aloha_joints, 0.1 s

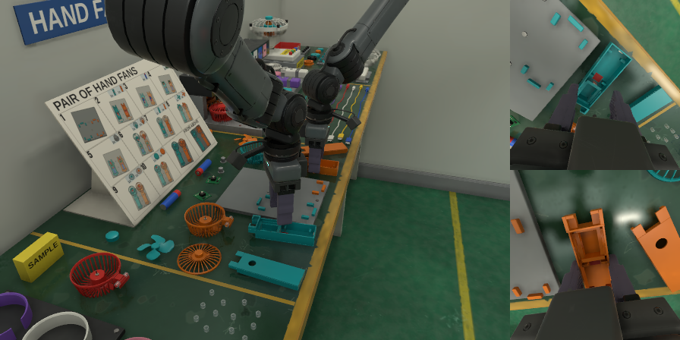R joints -27 25 -44 89 4 -53 44, 87 -165 18, 0 0 -100, 4 -100 0, 40. L joints 15 36 -95 97 -23 -58 -35, 101 122 65, 0 -1 -100, -50 86 0, 49. Torso joints 718. Base. Camera -68 736 524, 29 -81 -50, -94 -33 -2
[0.260, 0.620, -1.659, 1.699, -0.410, -1.019, -0.614, 0.52, -0.474, 0.444, -0.767, 1.560, 0.068, -0.925, 0.768, 0.42, 0.718, 0.000, 0.000, 0.000]

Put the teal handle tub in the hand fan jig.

[0.145, 0.632, -1.535, 1.704, -0.335, -1.050, -0.405, 0.52, -0.474, 0.445, -0.767, 1.560, 0.069, -0.925, 0.768, 0.36, 0.718, 0.000, 0.000, 0.000]
